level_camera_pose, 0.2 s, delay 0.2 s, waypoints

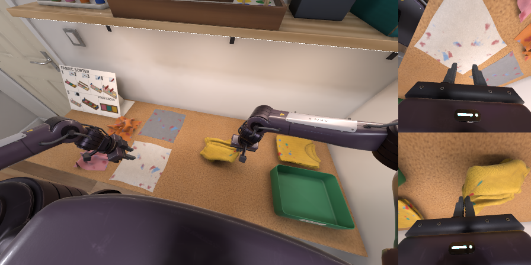R 206 602 329, 5 98 20, -97 0 25, 4. L -327 580 293, 23 95 21, -44 -9 89, 36. Base. Camera 712, 0 81 59, 100 0 0
R551650332505598520403500525004 L418645323523595521456491589036 B500500500

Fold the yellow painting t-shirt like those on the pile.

R557652331506598520403501525002 L418645323523595520457491590036
